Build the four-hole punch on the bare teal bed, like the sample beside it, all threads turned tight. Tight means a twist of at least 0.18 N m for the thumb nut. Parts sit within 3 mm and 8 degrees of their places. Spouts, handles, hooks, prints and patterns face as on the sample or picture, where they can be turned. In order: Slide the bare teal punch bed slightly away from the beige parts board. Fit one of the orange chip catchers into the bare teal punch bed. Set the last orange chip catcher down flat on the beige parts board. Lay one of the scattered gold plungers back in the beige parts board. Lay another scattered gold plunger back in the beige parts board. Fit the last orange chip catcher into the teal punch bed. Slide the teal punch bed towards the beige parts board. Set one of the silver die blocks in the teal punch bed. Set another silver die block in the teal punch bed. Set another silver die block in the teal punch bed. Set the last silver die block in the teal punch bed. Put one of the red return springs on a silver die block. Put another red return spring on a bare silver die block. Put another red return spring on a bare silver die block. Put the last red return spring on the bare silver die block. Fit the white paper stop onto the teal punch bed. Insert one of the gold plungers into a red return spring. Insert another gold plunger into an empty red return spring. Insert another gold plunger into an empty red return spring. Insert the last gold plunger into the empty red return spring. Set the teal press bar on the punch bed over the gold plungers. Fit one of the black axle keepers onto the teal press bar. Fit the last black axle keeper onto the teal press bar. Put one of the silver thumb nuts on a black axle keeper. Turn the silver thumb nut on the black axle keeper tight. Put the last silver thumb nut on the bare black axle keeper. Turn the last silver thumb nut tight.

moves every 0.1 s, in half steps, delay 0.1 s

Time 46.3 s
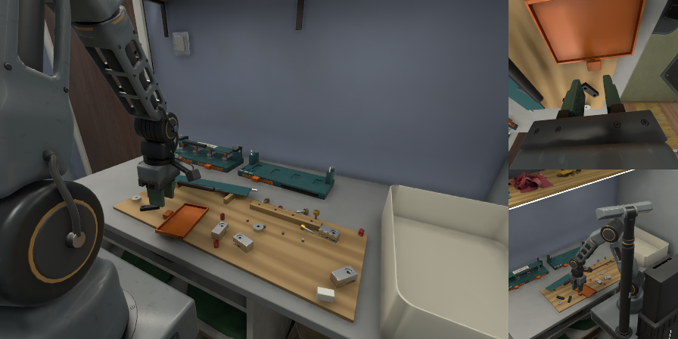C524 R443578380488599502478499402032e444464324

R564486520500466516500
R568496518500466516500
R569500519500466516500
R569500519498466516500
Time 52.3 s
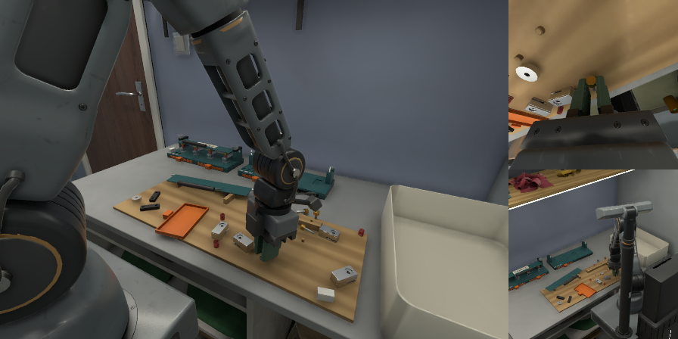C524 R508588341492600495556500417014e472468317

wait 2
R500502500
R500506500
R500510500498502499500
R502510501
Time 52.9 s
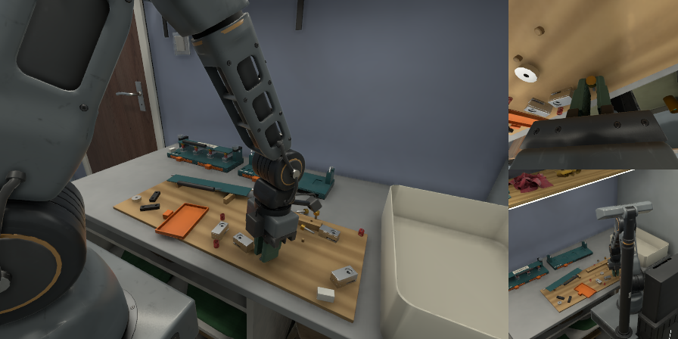C524 R508589342492600495556500417014e472468317

R500508500500500500500
R500510500
R500500500
hold
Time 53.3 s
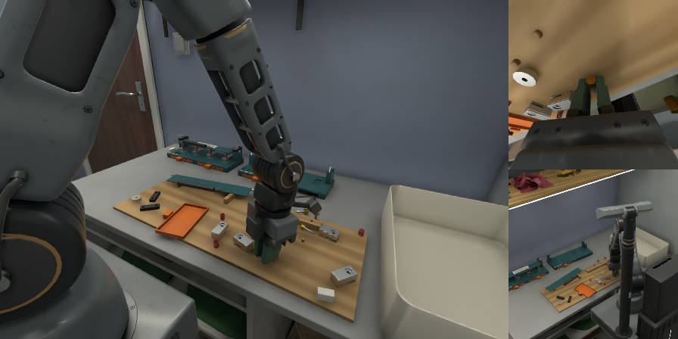C524 R508590342492600495556500417014e473469318

hold
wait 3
R500500500500500500510
R500500500500500500509
hold
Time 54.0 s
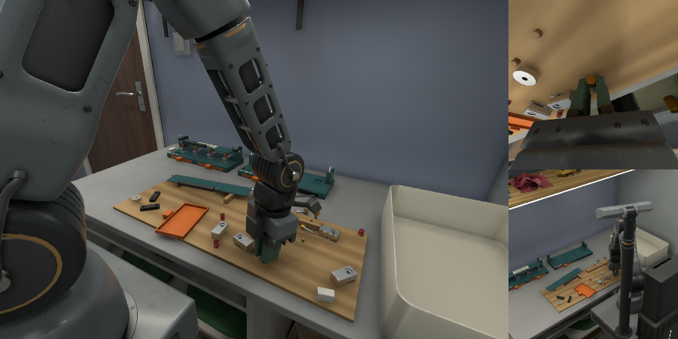C524 R508590342493600495556500417014e473469318

hold
hold
hold
hold
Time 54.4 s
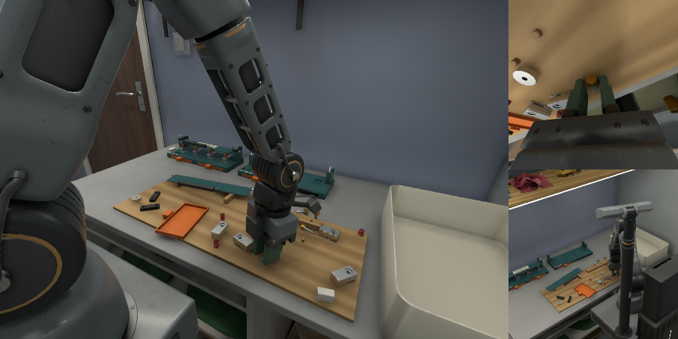C524 R508590342492600495556500417023e473469318

hold
R500478500
R503456502
R517450521501506498500
R532462543501512498500
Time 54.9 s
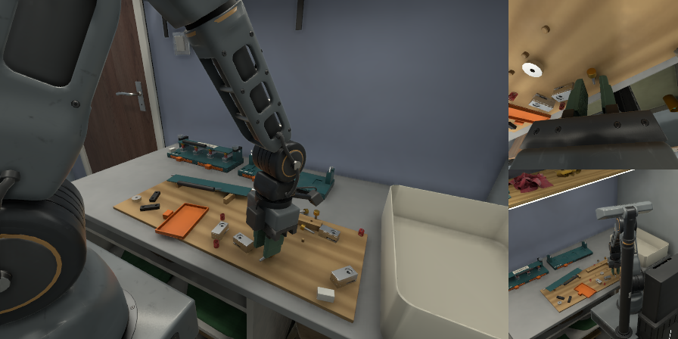C524 R508584342493600495555500417023e470467316

R544480558501514498500
R549494564501514498500
R552500567502512497500
R552500567502512497500
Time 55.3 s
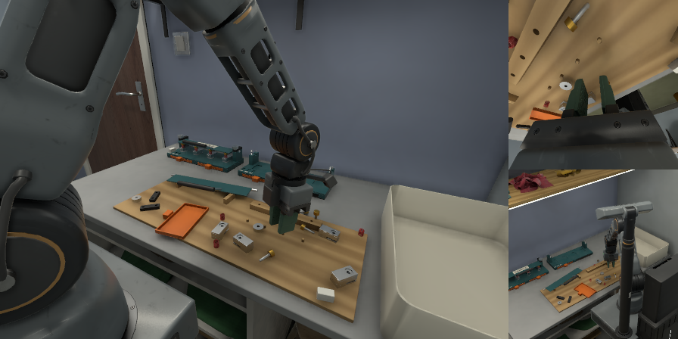C524 R518580355494600496546500411023e472469319

R552500567501514496500
R552500569501514496500
R552500569502514497500
R552500567502514497500
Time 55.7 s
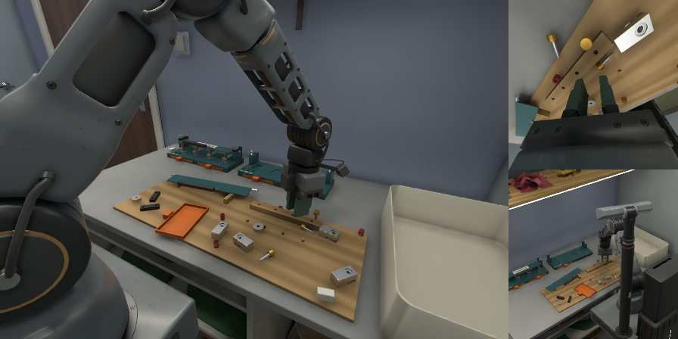C524 R531580371496600498536499407023e481478329

R552500567502514497500
R550502565502512497500
R539510551501508498500
R524518531
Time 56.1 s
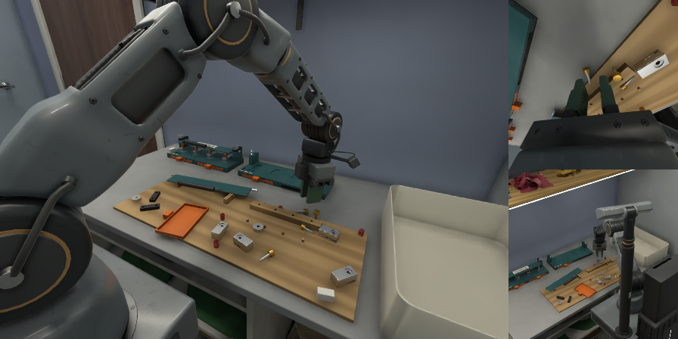C524 R540580384498600499528500404023e486485335

R512512514
R503504505
hold
hold
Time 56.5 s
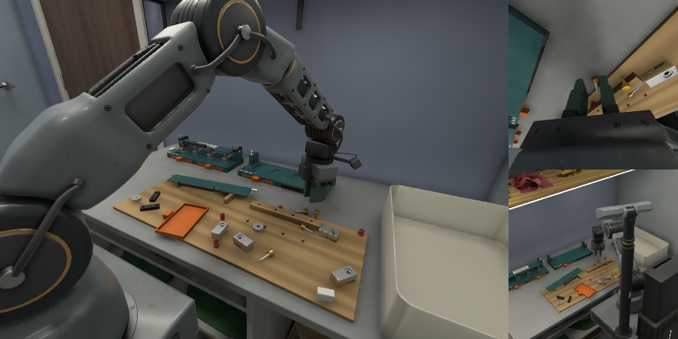C524 R542582387498600499527500404023e488490338

R498516499500496500500
R498530499498494499500
R500540500498496499500
R500538500500498500500
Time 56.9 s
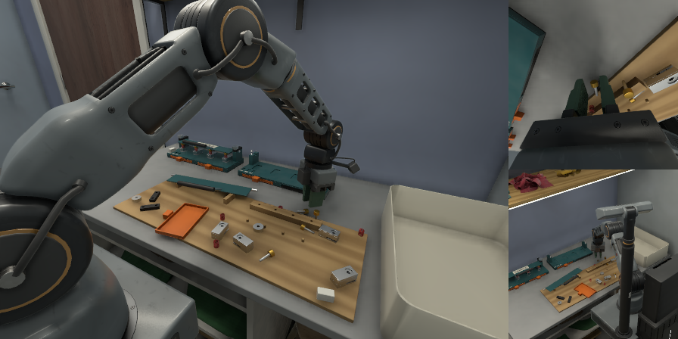C524 R542587387498600498530499405023e489492339

R498532499
R500524500
R500514500
hold
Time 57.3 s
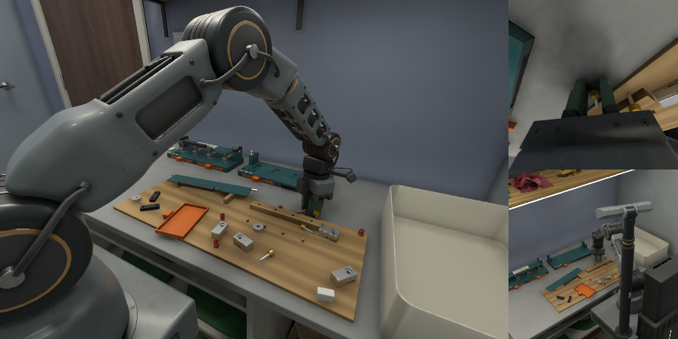C524 R542593386498600498530499405023e491495340

hold
R500500500500500500487
R500500500
hold
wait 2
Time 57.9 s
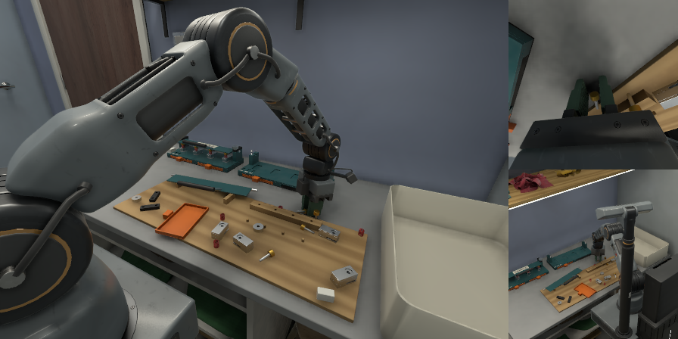C524 R542593386498600499530499405016e491495341

hold
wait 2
R500476500
R498452496
R493444474501494498500
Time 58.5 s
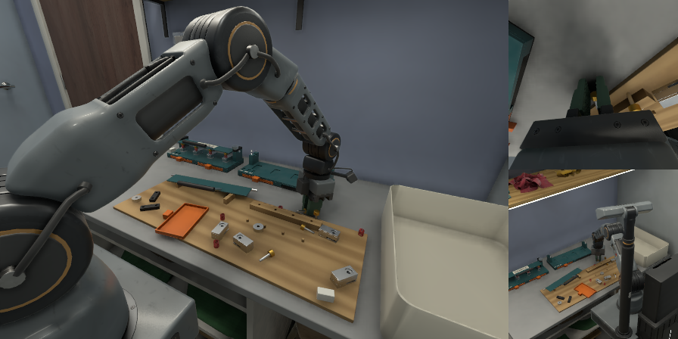C524 R542592386498600499530499405014e490494340

R487452452502490497500
R483468431501488496500
R479488420501488496500
R476500415501488496500
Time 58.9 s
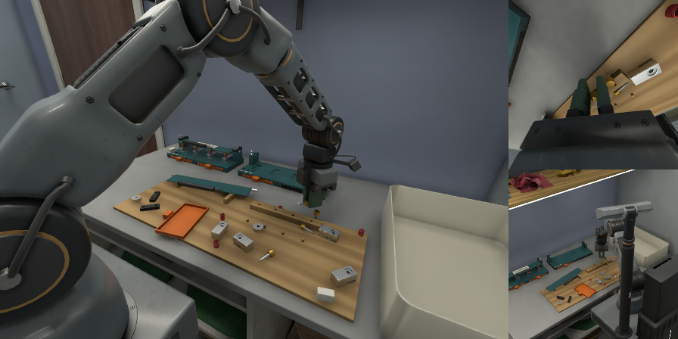C524 R540581377500600500536500407014e485483333

R477500413501488496500
R477500413501488496500
R477500416502488497500
R477504416502488497500
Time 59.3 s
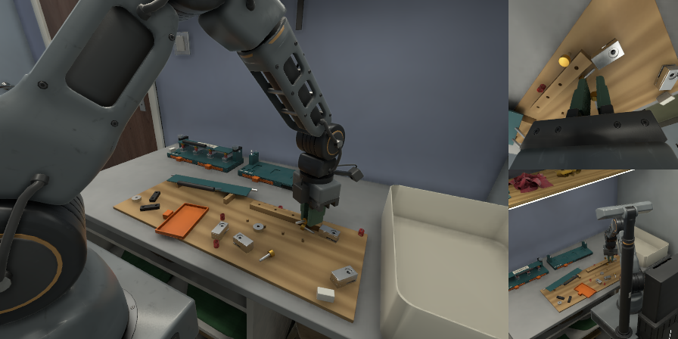C524 R535581358504600502545500411014e480474322

R480510423501488496500
R487526446501488496500
R493538474501488496500
R497530490
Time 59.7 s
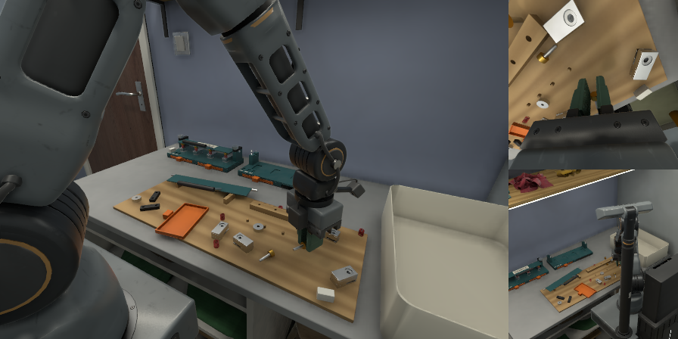C524 R530584343507600504553500415014e477470315

R500510497500498500500
R500500500
hold
hold
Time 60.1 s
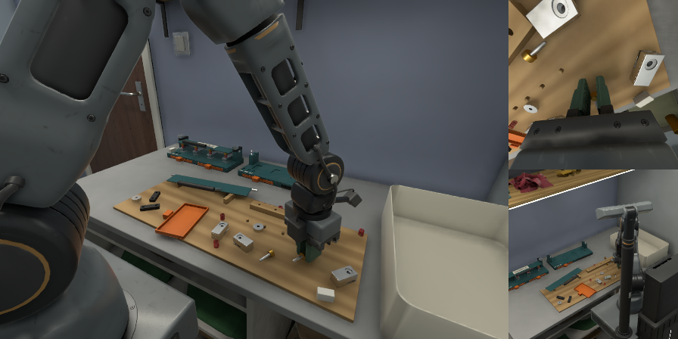C524 R530588341507600505556500417014e479471315

R500504500
R500508500
R500510503
R499510502
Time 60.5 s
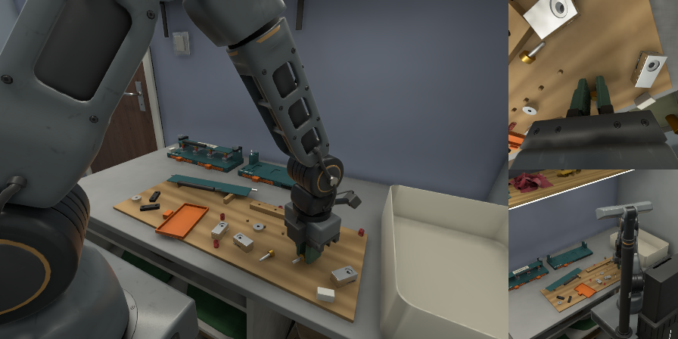C524 R530589341507600504555500417014e480472316

R500510500
R500508500
hold
R500500500
hold
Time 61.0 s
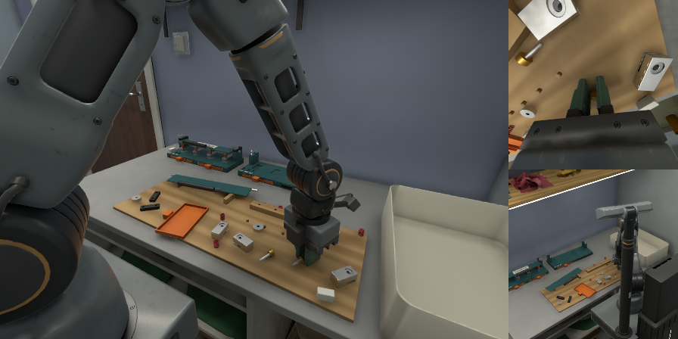C524 R530591342507600504556500417014e481473316

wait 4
R500500500500500500510
R502500501500500500509
hold
R500500500
hold
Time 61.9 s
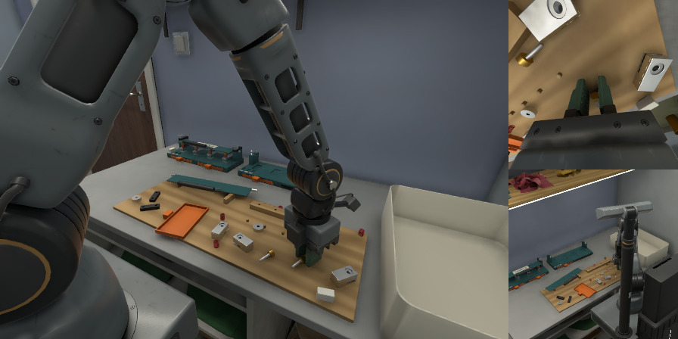C524 R530591342507600505555500417022e481473316

hold
hold
hold
R500476500
R493452502500502500511
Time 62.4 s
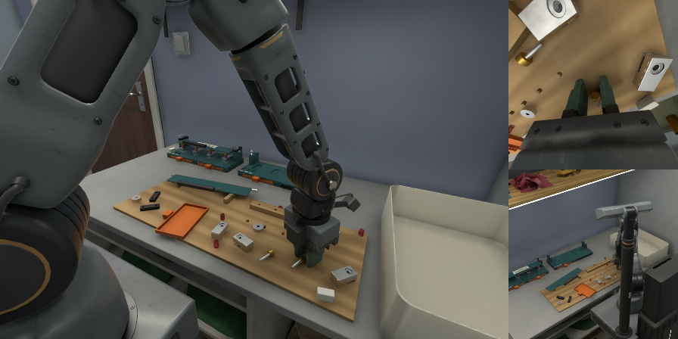C524 R530590342507600504555500417023e481473316

R463446514499510502500
R434456529499520502500
R415474537499526502500
R406490538499526504500
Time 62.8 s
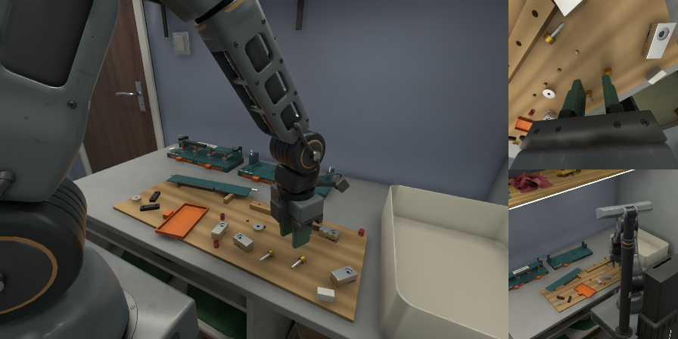C524 R520580346507600503546499411033e471467314

R403498538499526504500
R402498540500526503500
R402498540500526503500
R401500542499528504500
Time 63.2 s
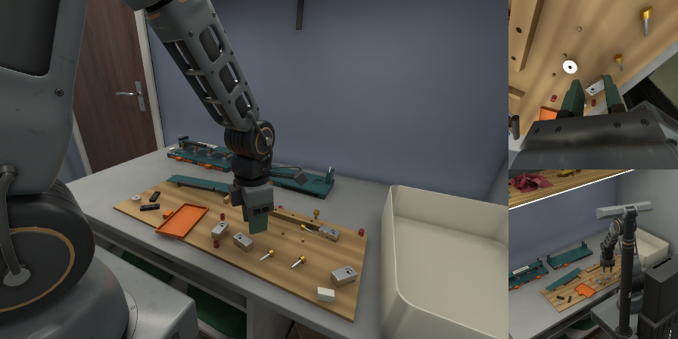C524 R499579355506600501528500404034e460464315

R403500543499528504500
R404498541500526503500
R402498540502526504500
R401500542501526506500
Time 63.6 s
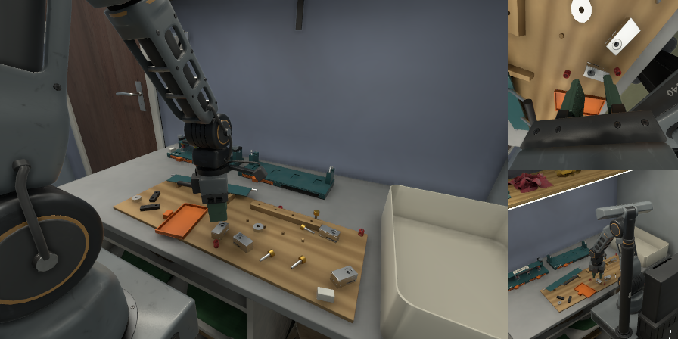C524 R478578364505600500509499400034e452462316

R404500541499526504500
R401500542500526503500
R401500542502526504500
R408502539502526504500
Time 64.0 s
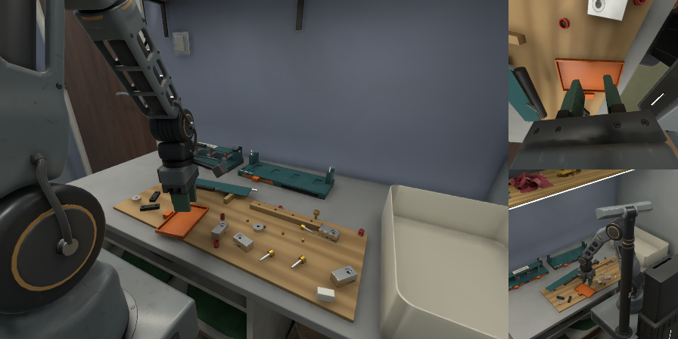C524 R457578372503600499489500401034e446463319

R424512532501528506500
R443518524501526506500
R472514513500516503500
hold
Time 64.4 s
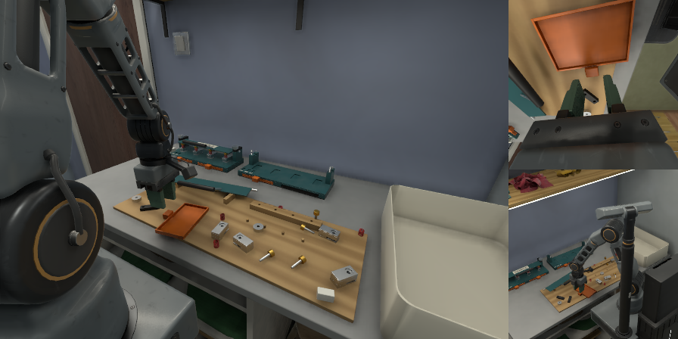C524 R443580378501600499471500404034e442464324

hold
R500500500
R499502502
R499514502
R500528500502502501500
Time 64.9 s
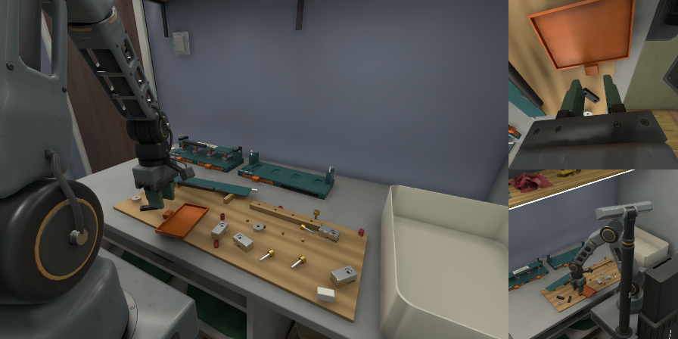C524 R442581379500600500470500405034e442465325

R500538500
R500538500
R500530500
R500522500
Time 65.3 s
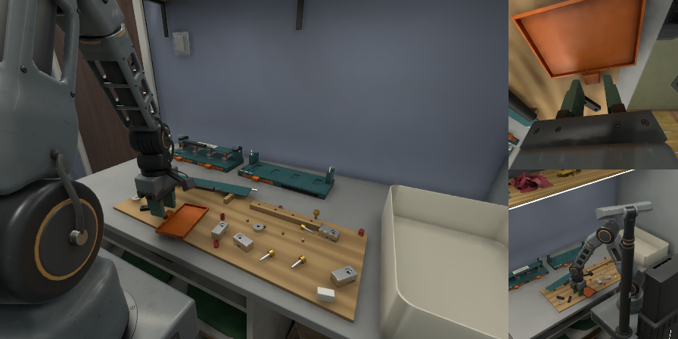C524 R442588379500600500469500405034e442467331

hold
hold
hold
R500500500500500500480
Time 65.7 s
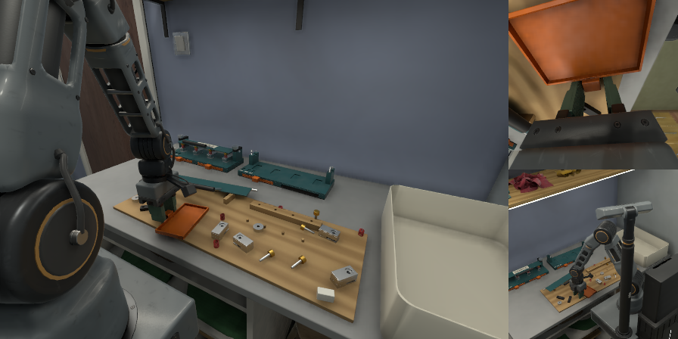C524 R442591379500600500469500405034e442469334

hold
hold
hold
hold
hold
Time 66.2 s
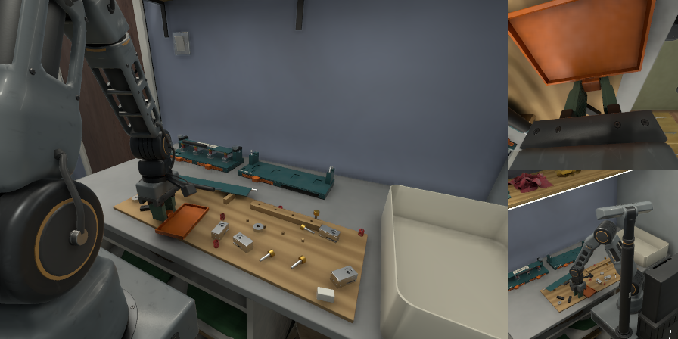C524 R442591379500600500469500405024e442469334

hold
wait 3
R500478500
R500450500
R503424500
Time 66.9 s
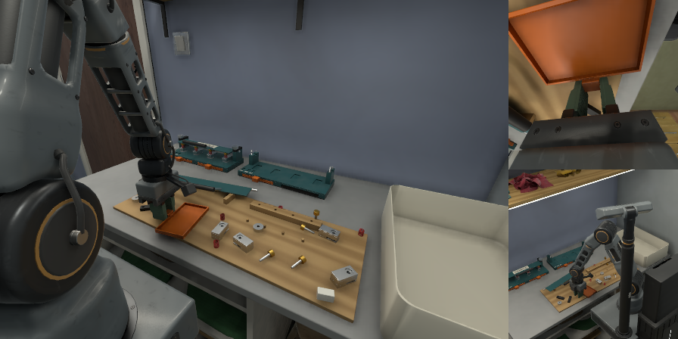C524 R442589379500600500469500405023e442468332

R504416501
R503442500
hold
hold
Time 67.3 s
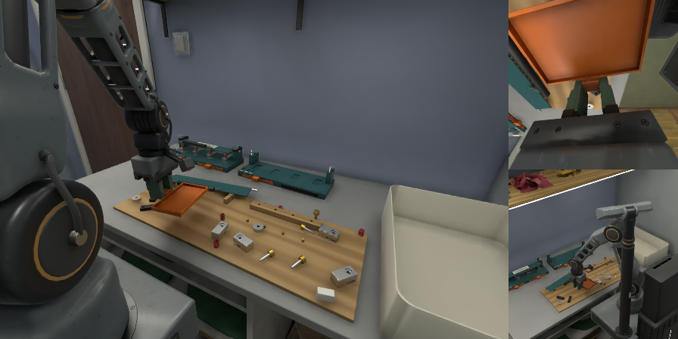C524 R443574379500600501469500405023e442463320

hold
R515484504500484500500
R533470506500468500500
R561474510498464499500
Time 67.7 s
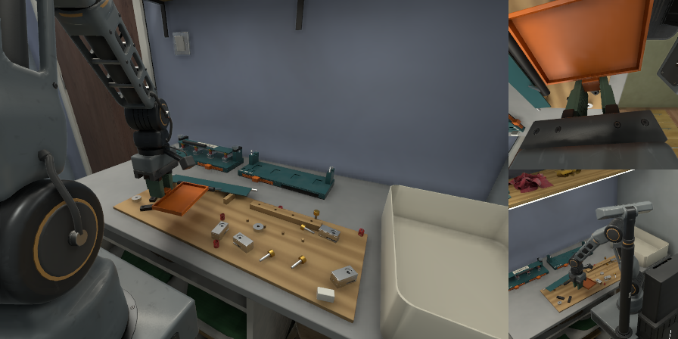C524 R444573379500600500473500404023e442463319

R583488514500464497500
R593500518500464497500
R596504514501462498500
R597506516501462498500
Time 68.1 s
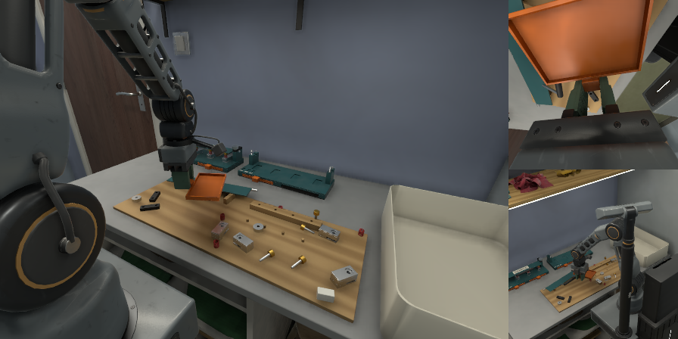C524 R460569382500600500500500400023e446463320

R596506517500464497500
R596506517500464497500
R597506516501464498500
R596506514501464498500
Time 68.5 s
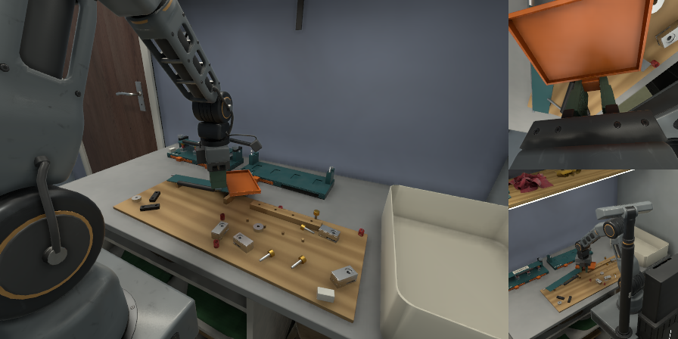C524 R481571385501600500528500404023e454466325

R594506516500464497500
R596506517500462497500
R594506516501462498500
R594512516501464498500
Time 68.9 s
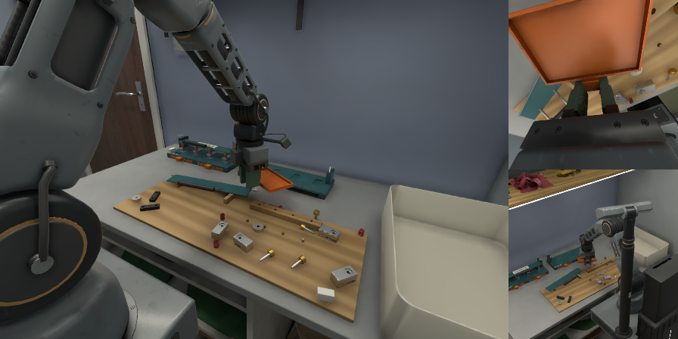C524 R502572388501600500554500416023e464471331

R589522517501464498500
R571546513501464498500
R549566508502466497500
R523568506501478498500
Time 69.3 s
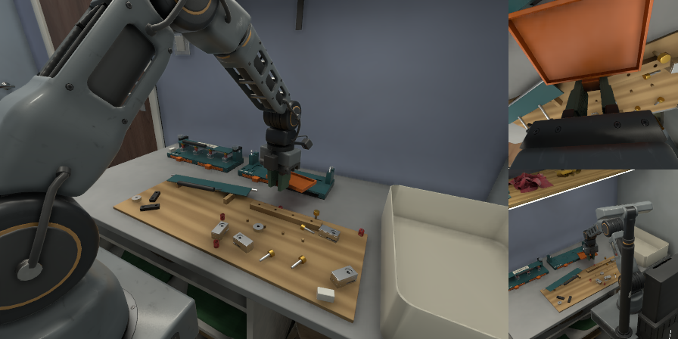C524 R520577391501600501574500433023e475479337

R506556502
R500534500
hold
hold
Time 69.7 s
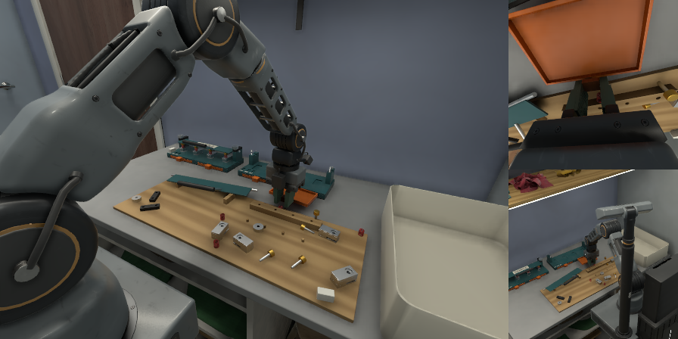C524 R523589392501600502581500441023e480485341

hold
R500494503491500505500
R502490507482500514500
R504488508479500517500
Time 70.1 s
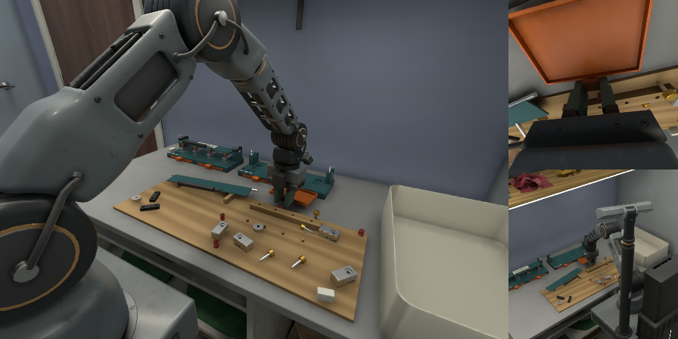C524 R524588392498600497581500441023e480486342

R504488508478500515500
R503488505478500515500
R503490505480500515500
R505494504487500510500
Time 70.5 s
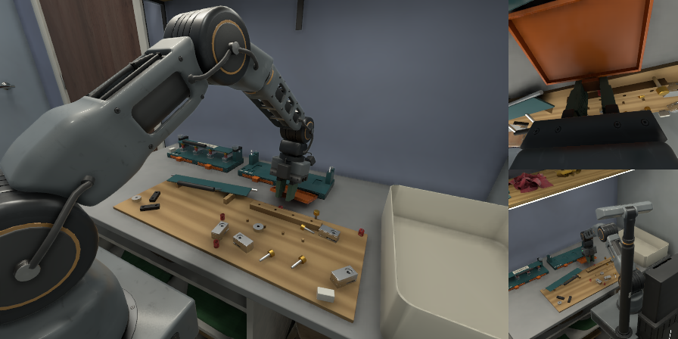C524 R524586394486597481581500441023e483494346

R503498505
hold
R500498503
R502496501501500498500
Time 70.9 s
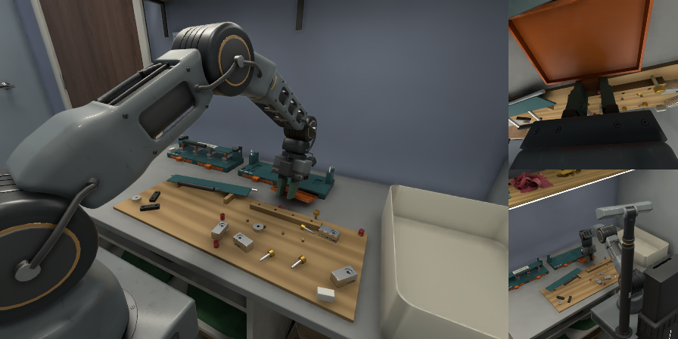C524 R525585395483596477580500441023e485498348

R502498501505500497500
R500508500513500490500
R499516502521500486500
R498520503524500483500
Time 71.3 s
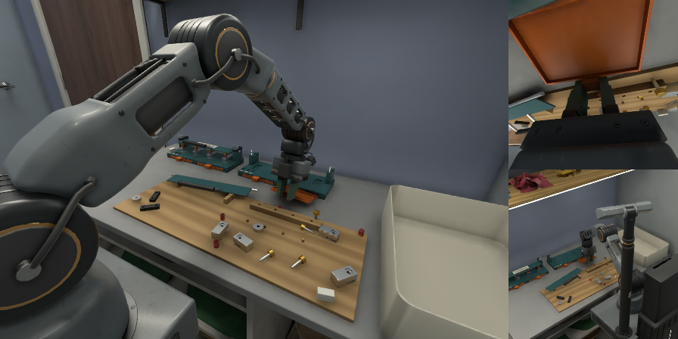C524 R525587395489598485581500441023e483494346

R498522503524500483500
R496520505521500486500
R499516507516500490500
R504510508511496493500
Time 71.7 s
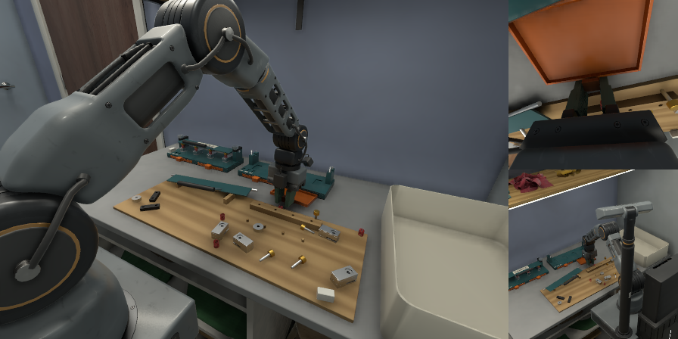C524 R524591395499600499580500440023e481490344

R507506508505492497500
R511502509503490500500
R511500509501490498500
R511500509500492500500
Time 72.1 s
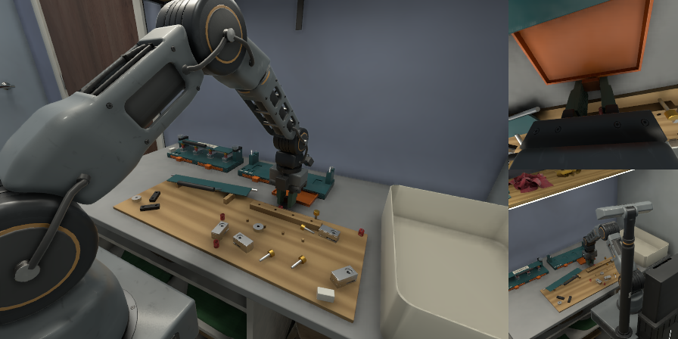C524 R527592397502600503583500444023e482490344

R511500509500492500500
hold
R502500501
hold
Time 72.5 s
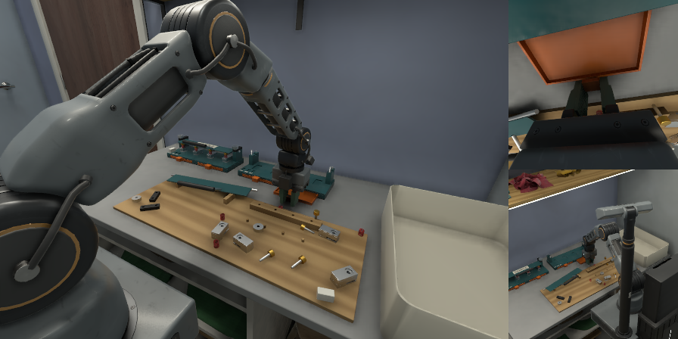C524 R528592398502600503585500447023e483492345

hold
R507500511
R513500523
R518500532
R520500536
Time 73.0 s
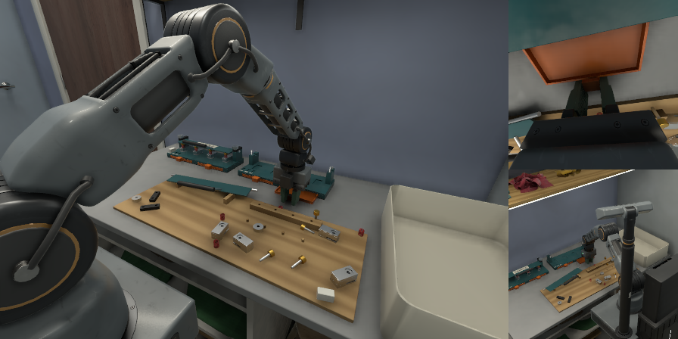C524 R530592400502600502585500447023e484494346

R521500537
R518500535
R516500528
R511500521
